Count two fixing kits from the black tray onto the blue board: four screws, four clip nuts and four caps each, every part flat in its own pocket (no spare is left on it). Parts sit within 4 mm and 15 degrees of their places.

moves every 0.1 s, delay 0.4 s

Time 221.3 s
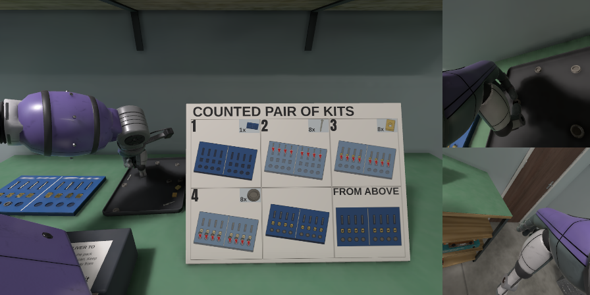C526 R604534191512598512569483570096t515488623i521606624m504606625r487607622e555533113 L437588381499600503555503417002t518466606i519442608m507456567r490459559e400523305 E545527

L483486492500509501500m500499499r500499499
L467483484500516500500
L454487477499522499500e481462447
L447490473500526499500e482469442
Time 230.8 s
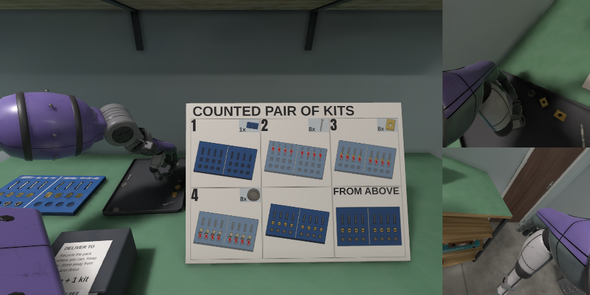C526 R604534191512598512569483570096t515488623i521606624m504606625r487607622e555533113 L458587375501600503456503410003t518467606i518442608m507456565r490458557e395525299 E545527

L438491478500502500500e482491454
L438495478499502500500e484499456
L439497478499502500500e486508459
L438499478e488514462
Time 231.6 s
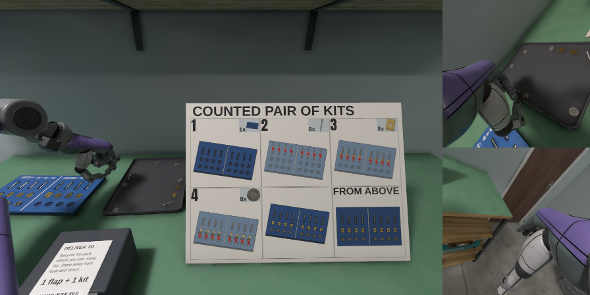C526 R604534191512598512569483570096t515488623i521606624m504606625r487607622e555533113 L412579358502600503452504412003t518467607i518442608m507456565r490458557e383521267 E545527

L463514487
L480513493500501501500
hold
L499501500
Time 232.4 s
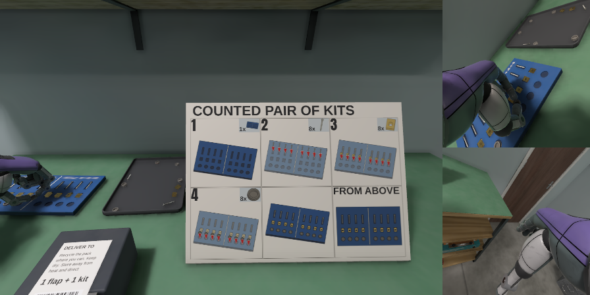C526 R604534191512598512569483570096t515488623i521606624m504606625r487607622e555533113 L385586348502600503449503414003t518467607i518442608m507456565r490458557e380532255 E545527

L500513500
L500508500
L500504500
hold
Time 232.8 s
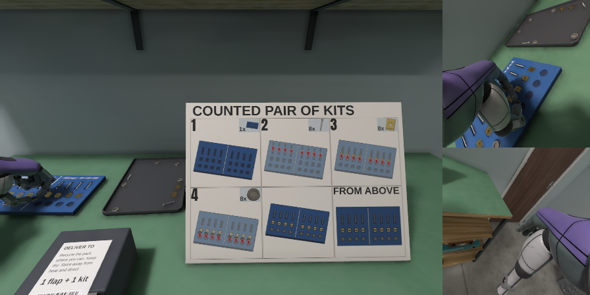C526 R604534191512598512569483570096t515488623i521606624m504606625r487607622e555533113 L385589348502600503449503414003t518467607i518442608m507456565r490458557e380533256 E545527

hold
hold
Lt499499499i500503499
Lt500500501i500501500
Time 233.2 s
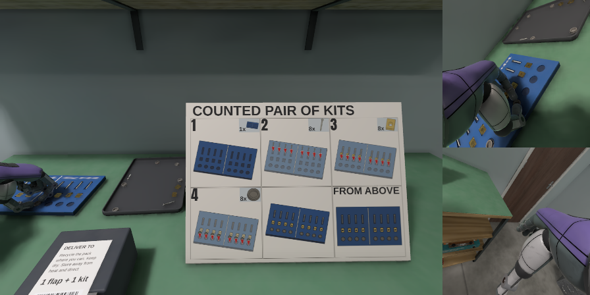C526 R604534191512598512569483570096t515488623i521606624m504606625r487607622e555533113 L385591348502600503449503414003t518467607i518442608m507456565r490458557e380534256 E545527

Lt500501500i500499500
Lt501502500i500498500
Lt500503500i499497500
Lt500505500i499493500m500501503r500501503
Li499493499m500501505r500501505
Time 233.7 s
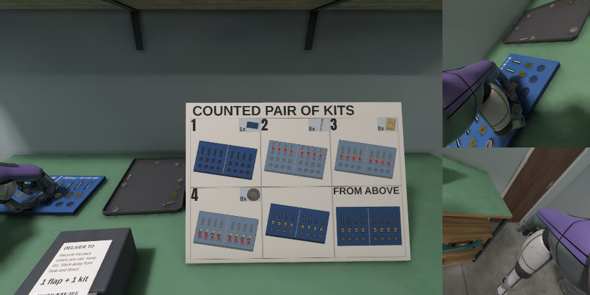C526 R604534191512598512569483570096t515488623i521606624m504606625r487607622e555533113 L385591349502600503449503414004t518468607i518442608m507456565r490458557e380534256 E545527

Lm499500506r500501505
Li500498500m499500506r500501505
Lr500501504
Lm500500502
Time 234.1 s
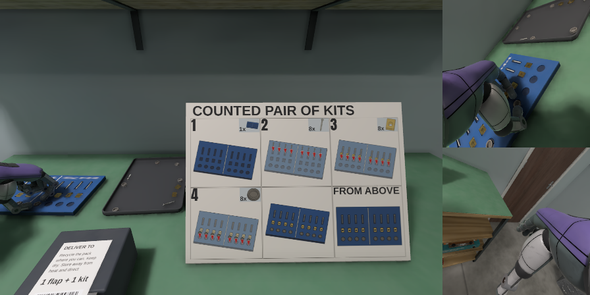C526 R604534191512598512569483570096t515488623i521606624m504606625r487607622e555533113 L385591349501600503449503414011t518472607i518436608m507457568r490459560e380534256 E545527

Lm500500501
L500497500
L500493500m500500501
L504489502500499500500
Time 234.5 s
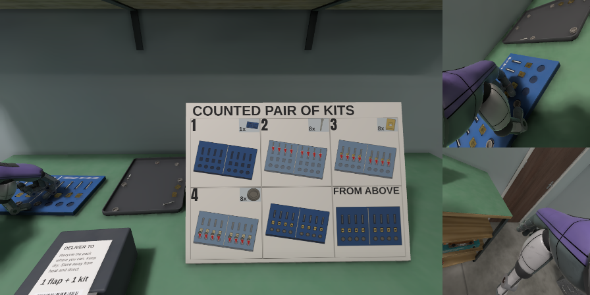C526 R604534191512598512569483570096t515488623i521606624m504606625r487607622e555533113 L385591349502600503449503414013t518473607i518433608m506457573r490460565e380534256 E545527

L511486506501496499500
L522486513502490499500
L535488520503483499500
L543491523503481499500
L540496520503483499500
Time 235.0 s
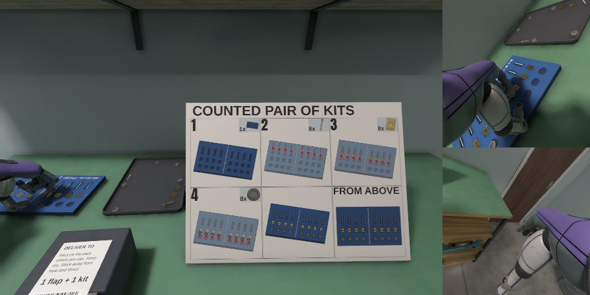C526 R604534191512598512569483570096t515488623i521606624m504606625r487607622e555533113 L386587349502600503450504413013t518473607i518433608m506457574r490460566e380532256 E545527

L535498518504485499500
L534500517504486499500e515468527
L534503516503487499500e506495523
L532503516503487499500
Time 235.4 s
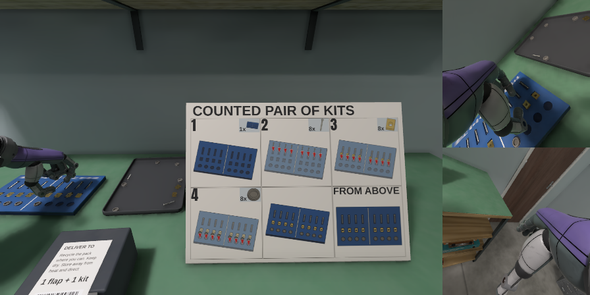C526 R604534191512598512569483570096t515488623i521606624m504606625r487607622e555533113 L403582359501600508475508404013t518473607i518433608m506457574r490460566e383516262 E545527

L528503516503487499500
L523506514503489499500
L515507509502492500500
L508505504
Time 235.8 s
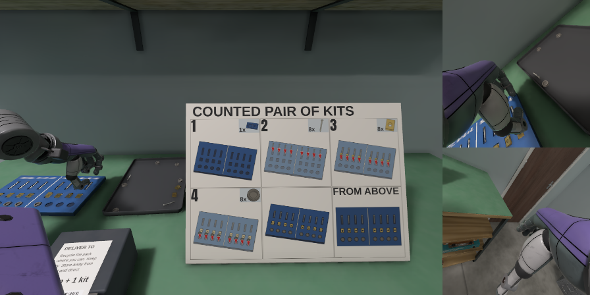C526 R604534191512598512569483570096t515488623i521606624m504606625r487607622e555533113 L416583365500599512492512401013t518473607i518433608m506457574r490460566e387511272 E545527

L502501501501499500500
hold
hold
L506511502493500500500
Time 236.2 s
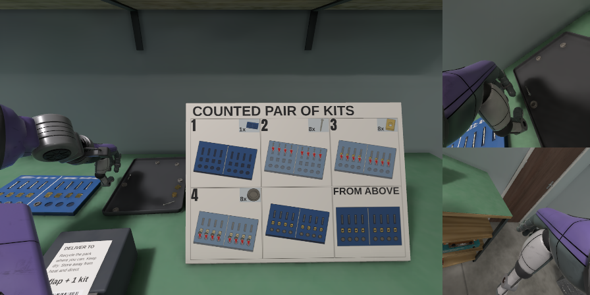C526 R604534191512598512569483570096t515488623i521606624m504606625r487607622e555533113 L424585370499599515506515401013t518473607i518433608m506457574r490460566e387517279 E545527

L512521504487500499500
L510522504490500499500
L503515501
L500507499
